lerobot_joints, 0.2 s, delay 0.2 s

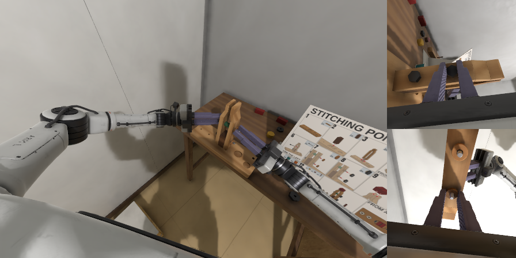R joints 29 40 -57 81 8 42 -141, 541 -63 165, 47 84 26, -87 49 0, 25. L joints 68 35 -101 66 21 47 139, 592 26 164, 28 -96 -1, 0 -1 100, 22. Torso joints 392. Base. Head 15 47. Camera 147 21 560, 66 18 -73, 26 -97 0
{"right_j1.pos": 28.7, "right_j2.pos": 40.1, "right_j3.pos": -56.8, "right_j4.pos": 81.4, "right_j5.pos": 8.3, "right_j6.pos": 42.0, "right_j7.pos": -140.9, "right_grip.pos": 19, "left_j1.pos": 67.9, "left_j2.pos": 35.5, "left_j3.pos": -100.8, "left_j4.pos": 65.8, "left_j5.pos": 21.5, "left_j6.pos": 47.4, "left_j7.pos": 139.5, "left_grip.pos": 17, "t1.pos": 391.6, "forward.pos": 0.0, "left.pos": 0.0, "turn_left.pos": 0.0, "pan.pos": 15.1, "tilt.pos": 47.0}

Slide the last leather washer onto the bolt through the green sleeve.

{"right_j1.pos": 28.8, "right_j2.pos": 40.0, "right_j3.pos": -56.9, "right_j4.pos": 81.4, "right_j5.pos": 8.2, "right_j6.pos": 41.9, "right_j7.pos": -140.8, "right_grip.pos": 39, "left_j1.pos": 67.9, "left_j2.pos": 35.4, "left_j3.pos": -100.8, "left_j4.pos": 65.8, "left_j5.pos": 21.5, "left_j6.pos": 47.4, "left_j7.pos": 139.5, "left_grip.pos": 0, "t1.pos": 391.6, "forward.pos": 0.0, "left.pos": -0.1, "turn_left.pos": 0.0, "pan.pos": 15.0, "tilt.pos": 47.0}
